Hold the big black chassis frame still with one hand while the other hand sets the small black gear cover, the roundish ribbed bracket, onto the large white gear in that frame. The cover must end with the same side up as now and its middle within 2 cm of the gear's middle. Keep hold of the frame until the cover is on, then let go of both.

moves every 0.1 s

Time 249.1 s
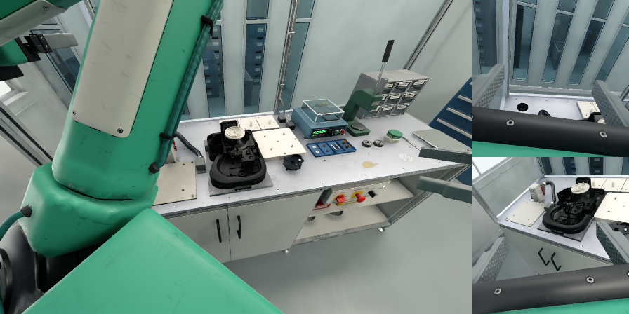C544 R588554306428530562567511573110e634617223 L410515352498511599600497502110e496480319

R499499499 L499500499
L505499504499500500500
L513498513497500500500
L524497522496501500500
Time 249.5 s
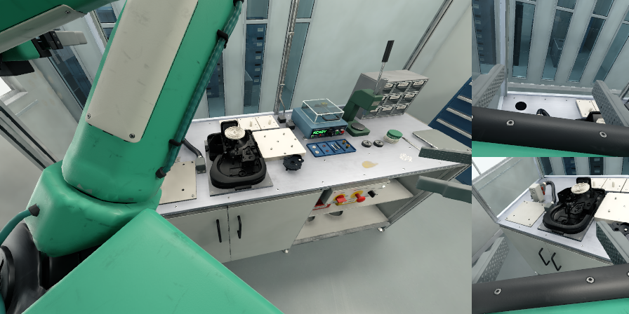C544 R588554306428530562567511573110e634617223 L415514356499514599600497502110e501483319

L533498529494501500500e547531494
L537499532493501501500e550536490
L539499533493501501500e548548498
L540501532493500500500e543563510
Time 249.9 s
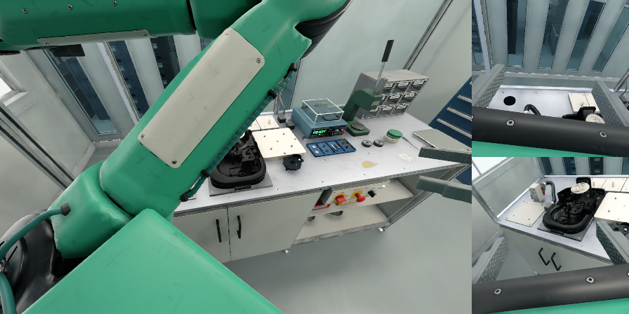C544 R588554306428530562567511573110e633617224 L431514370500524597600498501110e521499318

L541503532493501500500e536571517
L543507531493501501500e528573515
L543510529493501501500e523572511
L544512527493502500500e516569509
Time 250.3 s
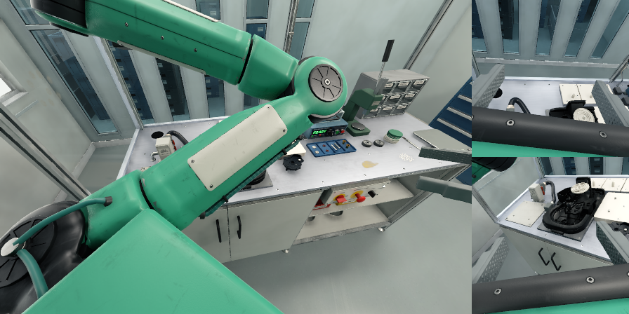C544 R588554306428530562567511573110e633617223 L450518384500535594600499500110e534530323

L543514524493502500500e508567509
L544516523493501500500e506565504
L544519522493501500500e500561503
L544521519493502500500e496559503
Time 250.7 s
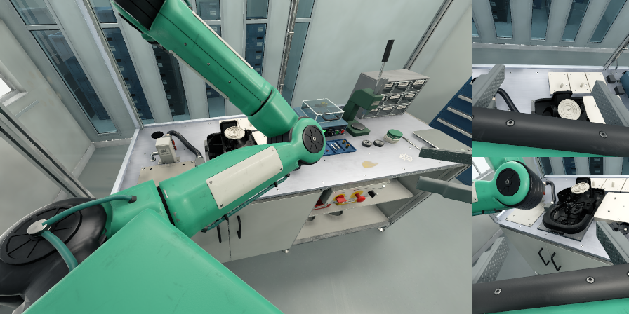C544 R588554305428530562567511573110e633617223 L470526394501546589600499499110e536558326

L543524516493502500500e492556502
L542526513493501500500e489554501
L543529511492501500500e486552501
L543531510492502500500e489544496
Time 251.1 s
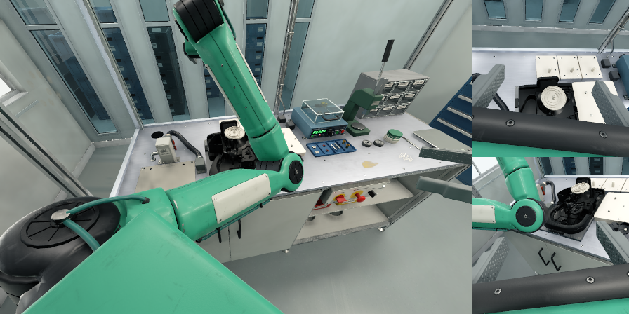C544 R588554305428530562567511573110e633617223 L490538400502556583600500498110e532581326

L541531508493502500500e491537492
L540531505493502500500e495531488
L539533503493501500500e494529489
L539535502493501500500e495527487
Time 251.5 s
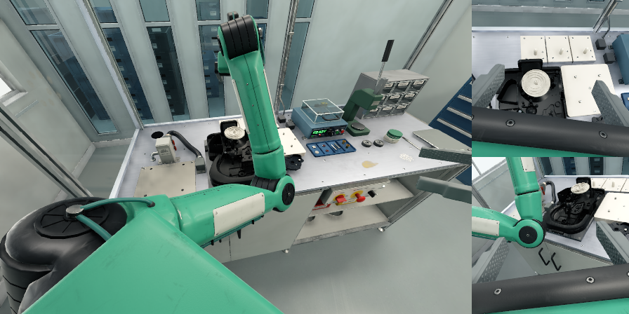C544 R588554305428530562567511573110e633617223 L508552403503565576600500497110e529596322

L538536501493501500500e492527489
L537536499495501500500e487530490
L535537498498501500500e485532488
L535538497e484533487
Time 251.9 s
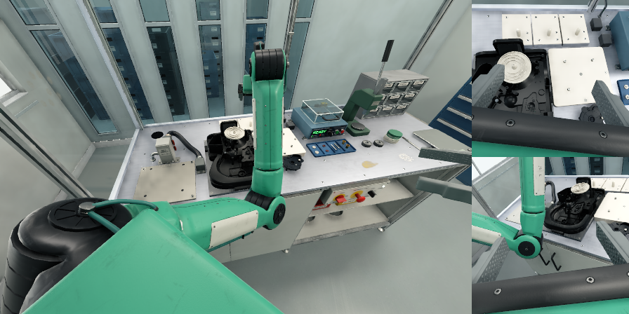C544 R588554305428530562567511573110e633617223 L525569403503569572600500496110e524609316

L535538496e481532490
L534538494e484527488
L533539493e483525487
L532539492e485522487
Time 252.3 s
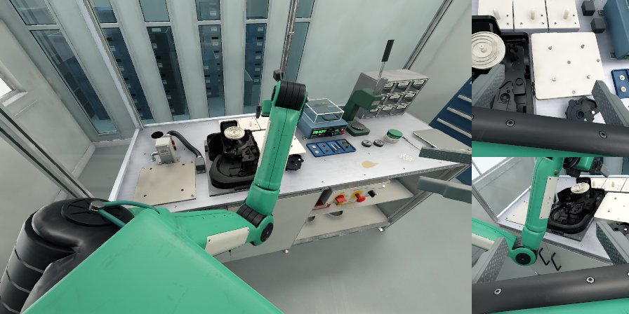C544 R588554305428530562567511573110e633617223 L541586400503569572600500496110e516622311

L532540492e484520490
L532540491e485518491
L530541491e484516494
L530542489e486514493
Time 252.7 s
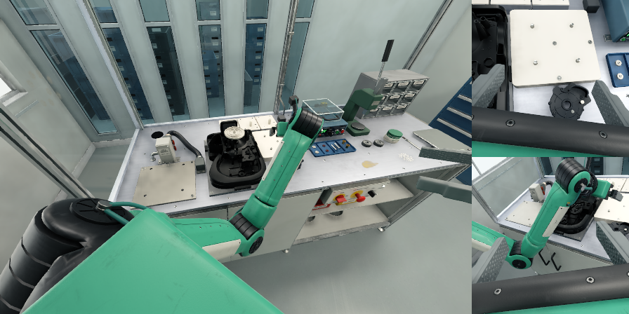C544 R588554305428530562567511573110e633617223 L555604397503569572600500496110e510630306

L529541489e490511491
L528540489e489509497
L526538489e492507497
L522533490e498505492
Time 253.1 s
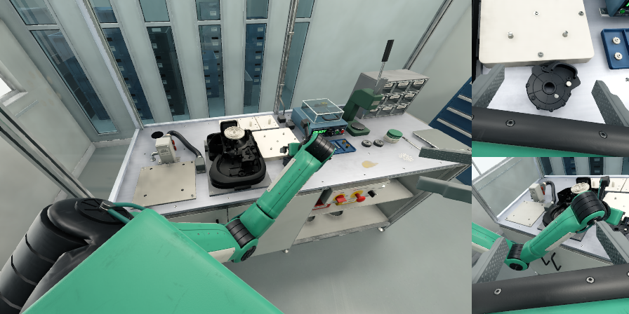C544 R588554305428530562567511573110e633617223 L568622392503569572600501496110e505634303

L517524492
L510515494
L503505497
hold
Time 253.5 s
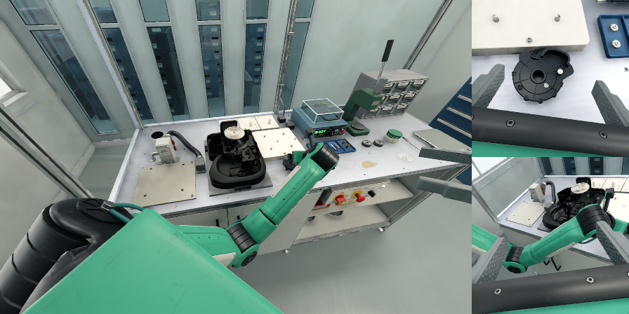C544 R588554306428530562567511573110e633617223 L572628390503569572600500496110e506635300

hold
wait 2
L498498500
L497497500
hold
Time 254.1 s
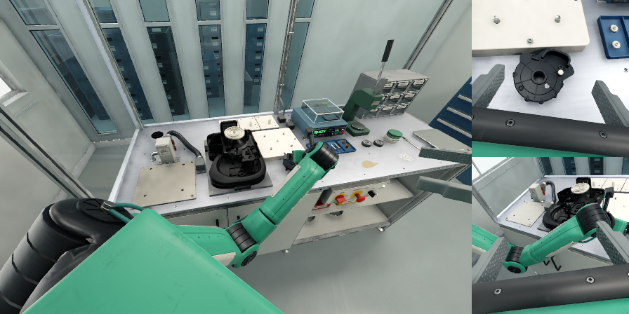C544 R588554306428530562567511573110e633617223 L572627391503569572600500496110e506635301

hold
hold
L496503499502505499487
L494506499504509499500
L491510498506512498500
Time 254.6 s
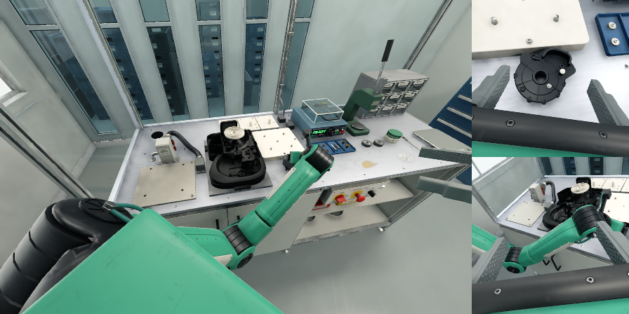C544 R588554306428530562567511573110e633617223 L570629390508567574599500489097e502638299

L490511498507514498500
L491513499507515498500e464517499
L494513501507514498500e466513502
L497514503505510499500e474508502
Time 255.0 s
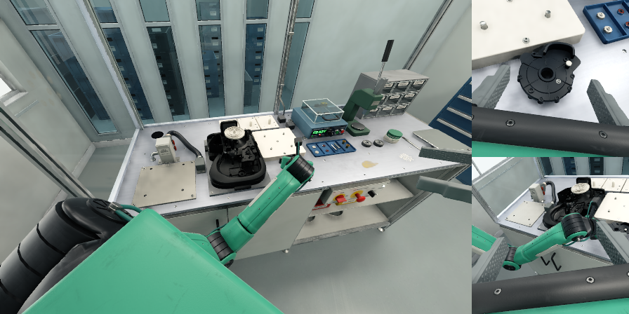C544 R588554306428530562567511573110e633617223 L568634390526558577595500468097e487646298

L499515504503507499500
L500514506
L501513507
L501509506
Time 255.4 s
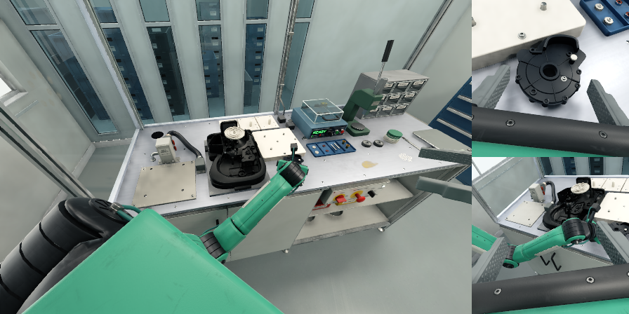C544 R588554306428530562567511573110e633617223 L568641393531556577593500462097e482647299

L500506504
L500503502
hold
hold
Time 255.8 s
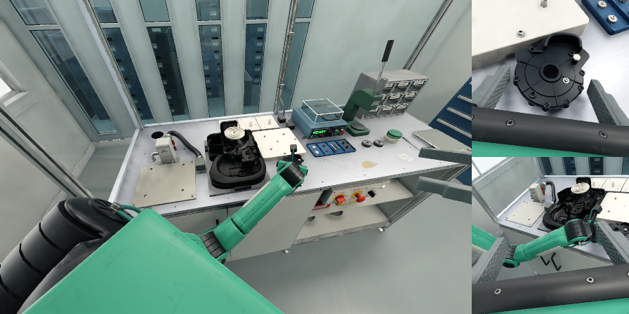C544 R588554306428530562567511573110e633617223 L569643394531556577593500462097e482647299

L499499499500500500460
L499500500500500500460
L499500500500500500460
L499500500500500500490
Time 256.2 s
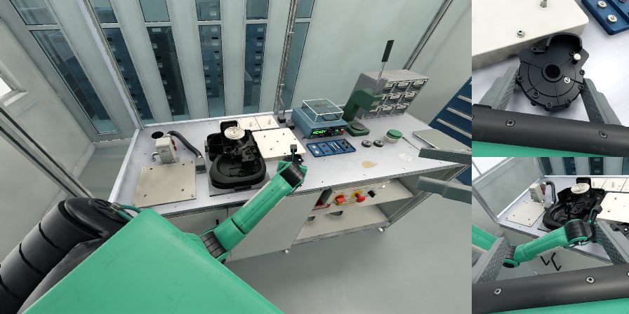C544 R588554306428530562567511573110e633617223 L569643395531556577593500462077e483647299

L499500500500500500490
L499500500500500500490
L499500500500500500490
L499500500500500500490
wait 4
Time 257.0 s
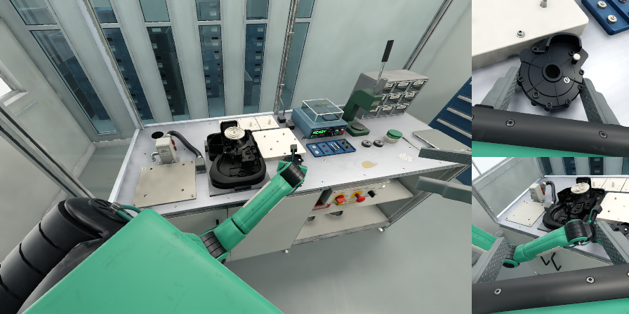C544 R588554306428530562567511573110e633617223 L569643395531556577593500462076e483647299

R493507507500502499460 L499493500
R486515516499504498460 L498484500
R480521523498505498460 L497471501
R477526528497506497465 L494463502500498499500e508493513
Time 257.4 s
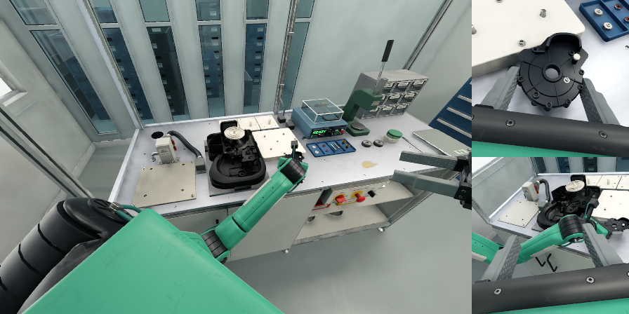C544 R583561312431533565571511570070e631619225 L568636395531556577593500462076e484646300

R475529531497507497500 L485458507500496500500e509492513
R473531533498508497500 L475457512500495500500e516493504
R473531533498508496500 L465463516500494500500e511495503
R474531532497508496500 L458472518500494500500e506497502
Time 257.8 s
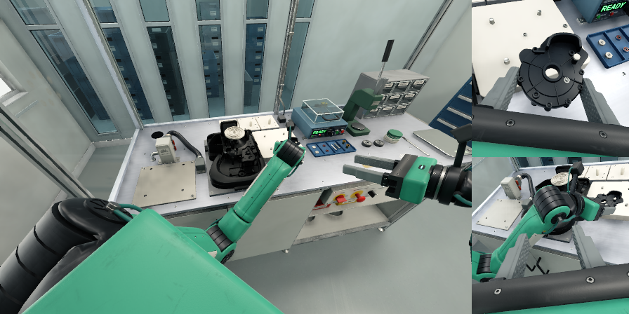C544 R572574326441539571579509561053e624624231 L558619399526556579595500469076e489643303

R474531533497508497500 L454477521500494500500e504497502
R474532533497508497500 L453480521500493500500
R474532533497508497500 L455481520501493500500e501497508
R474531533498508497500 L458482519501494500500e506496506
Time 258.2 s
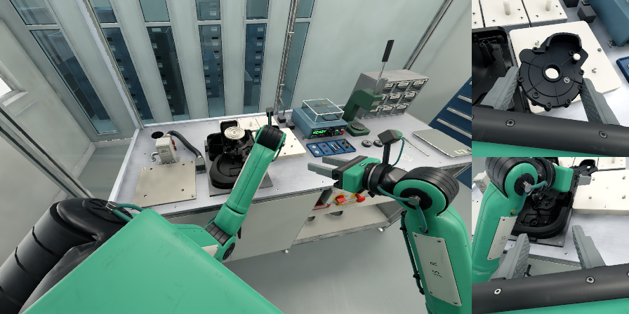C544 R562589341451545575586508551053e615628238 L538610408519556581597500478076e489642305

R475531532498508496500 L466485514500496500500e503496507
R475531531497508496500 L476489510500497500500
R474531532497508497500 L487494505
R475531532497508497500
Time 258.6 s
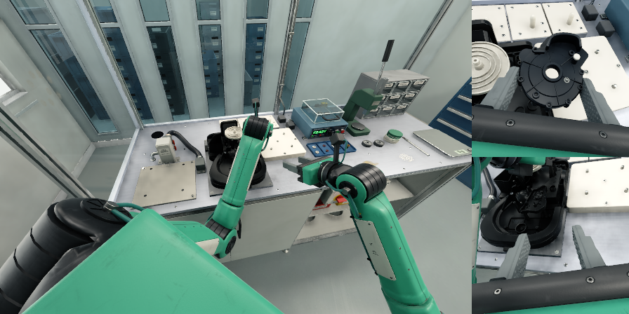C544 R551603356462550578591505541053e603631246 L527606413515556581598499482076e490641308

R476532532497508497500e466506518 L500499499
R476531532498508497500
R476530530498508497500
R477528528498507497500
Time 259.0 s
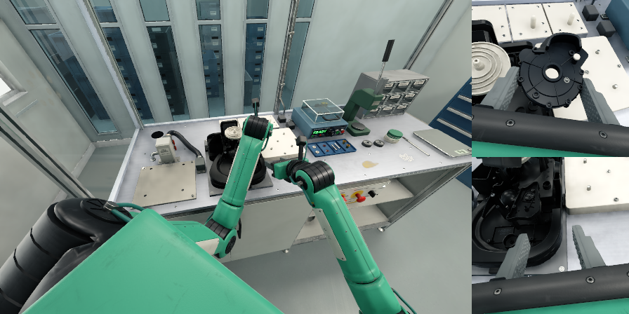C544 R540617370474555580595502530053e588633253 L527606413515556581598500482076e490641308

R482522522498505497500
R488516516498504498500
R494508508499503499500
hold
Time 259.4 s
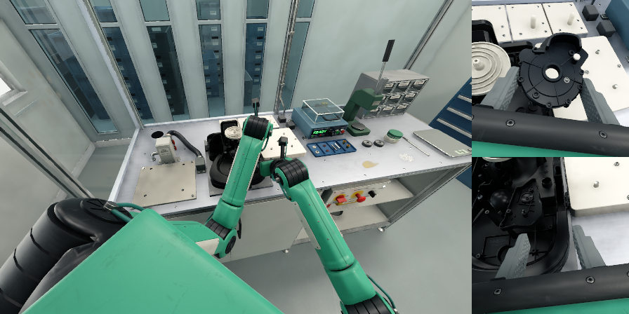C544 R534624377481558579597500524053e581632258 L528606413515556581598499482076e490641308

hold
hold
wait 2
L501499498
R501498498 L502499497
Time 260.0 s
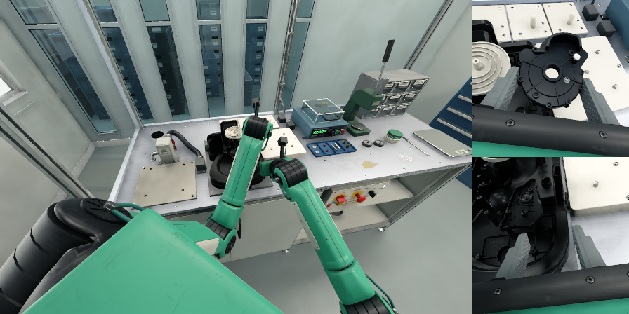C544 R534625378481558580597500524053e581633258 L528606413515556581598499482076e490641308

hold
hold
hold
R503507502500499500500
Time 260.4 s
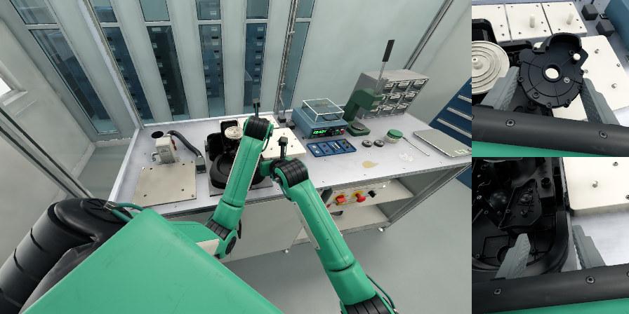C544 R534625378481557580597500524053e581633258 L528606412515556581598499482076e490641307

R505516505
R503521508501499501500
R500521509 L500498499
R499517508500499500500
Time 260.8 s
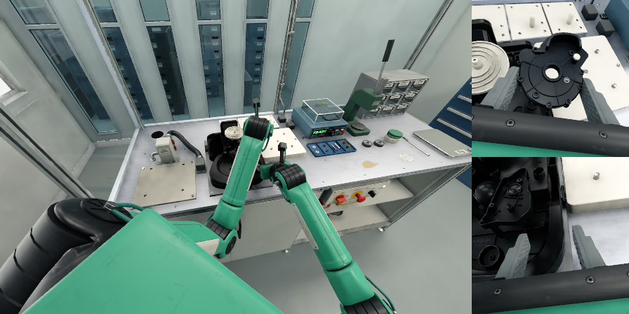C544 R535634382479557579597500525053e581633257 L528606412515556581598499482076e490641308

R498511506
R499507504
R499504502
R499502500
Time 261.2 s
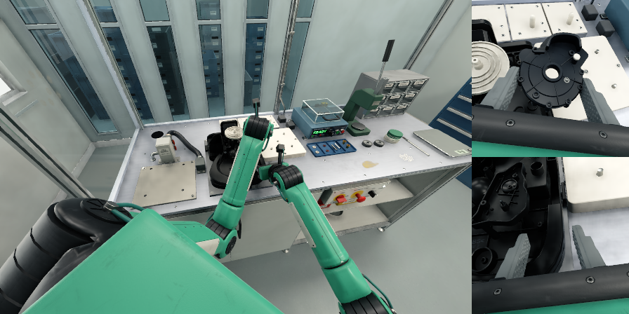C544 R535637384479557579597500526053e580633258 L528606412515556581598499482076e490641308

R500501499500500500460 L498499499
R500500499500500500460 L489499503e502499498
R500499500500500500460 L478500508e504499497
L467502514e497501501
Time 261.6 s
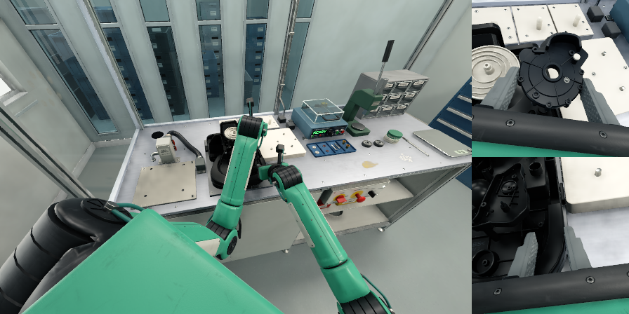C544 R535637384480557580597500524034e579633258 L521607415515556581598499482076e490641307

L459503517e498500503
L456503518e511496499
L461503516e527490495
L474508510e529490492
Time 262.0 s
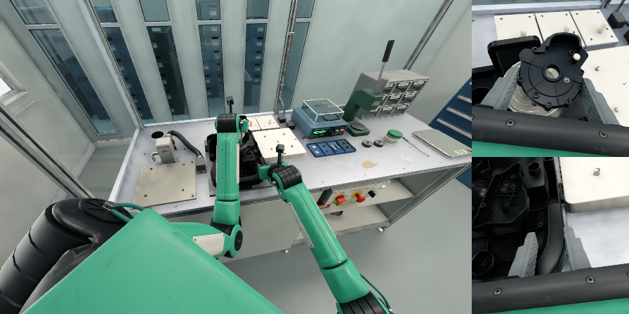C544 R535637384481557580597500523033e579633258 L504609423516556581598499482076e495639307

L486513505e522493490
L493513502e514497491
L498509500e507499494
L500504499e503500497
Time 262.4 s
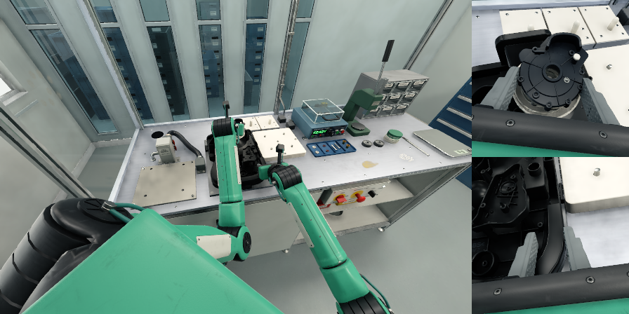C544 R535637384481557580597500523033e579633258 L501615424515556581598500482076e501637303

hold
hold
L500499498500500500520
hold
hold
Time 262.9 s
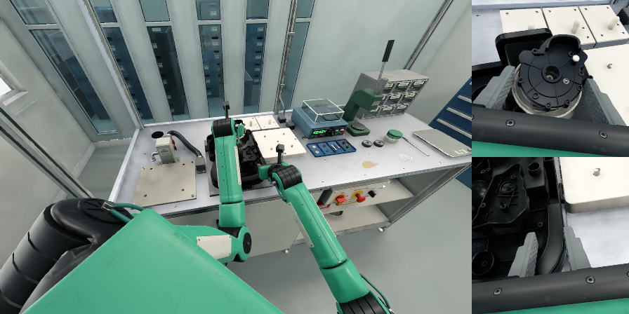C544 R535637384481557580597500523033e579633258 L501615424515556581598500482095e502637302

hold
L500498499
L500493495
L499485491
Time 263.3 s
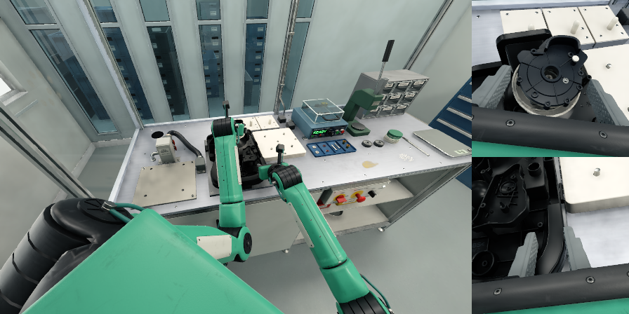C544 R535637384481557580597500523033e579633258 L501613422515556581598500482096e502637302

L497477484
R498501498500497500524 L496470478
L495466472
R499500499 L494466470e500498504
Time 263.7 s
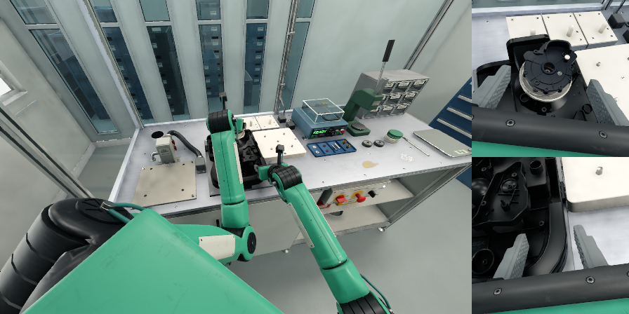C544 R535638384480557579597501524057e579633257 L499600412515556582598500482096e505635302

L495471472e490503507
R500498498 L496479479e492502506
R501492495 L498489489e498500503
R503485490 L500496496
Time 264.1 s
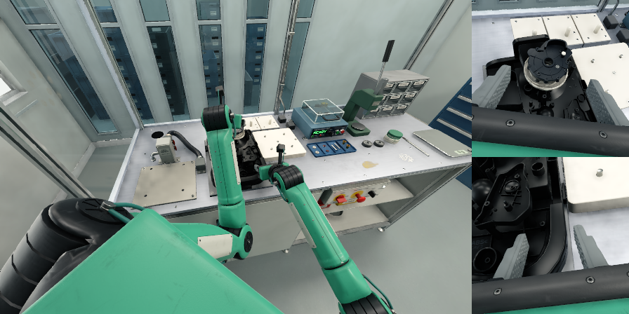C544 R535636383479557579597500525057e580633257 L498593405515556582598500482096e503636304

R505478484
R506471478
R507466473
R508466470
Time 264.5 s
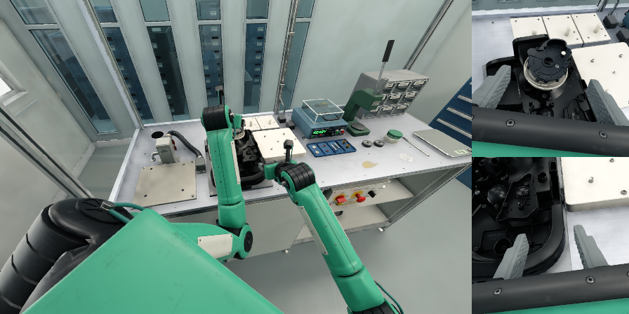C544 R538623373479557579597500525057e584634255 L498593405515556581598500482096e503636304

R507472473
R505479480
R503489490
R501496496
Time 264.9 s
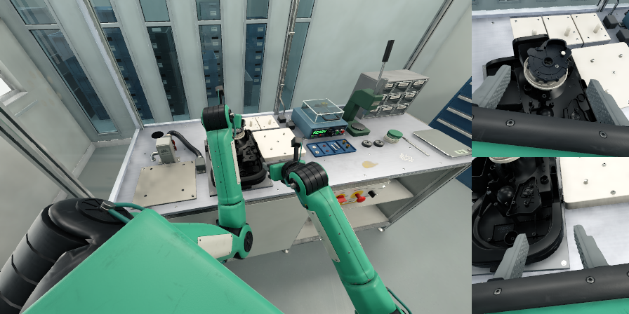C544 R540616366479557579597500525057e588634253 L498593405515556581598500482096e502636305

hold
hold
hold
hold
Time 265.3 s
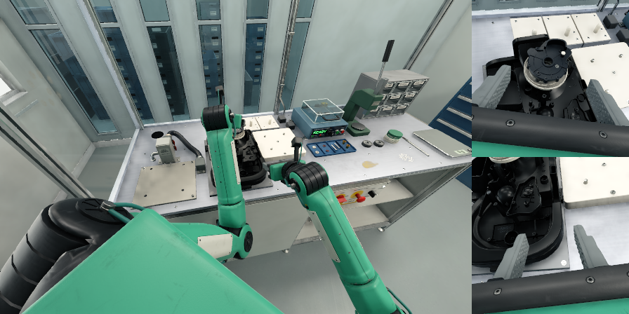C544 R540616366479557579597501525057e588634253 L498593405515556581598500482096e503636304

hold
hold
hold
hold
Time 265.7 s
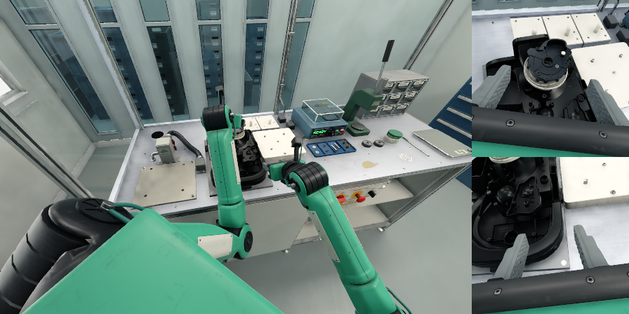C544 R540616366479557579597501525057e588634253 L498593405515556581598500482096e503636304

done
